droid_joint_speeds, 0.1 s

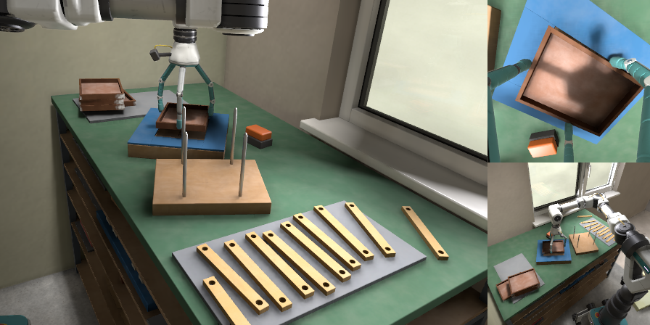R joints 74 96 -78 104 -90 83 -163, 375 -511 885, 0 0 -100, 99 -16 0, 142, tips 0 -72 200, 68 39 200, -71 41 199. Torso joints 325. Base. Camera -731 -482 1290, 88 -17 -44, -15 -99 8

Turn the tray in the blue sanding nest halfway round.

[0.00, 0.00, 0.00, 0.00, 0.00, 0.00, 0.00, 0.27, 0.000, 0.000, 0.000, 0.000, 0.000, 0.000, 0.000, 0.000, 0.000, 0.000, 0.000, 0.000, 0.00]
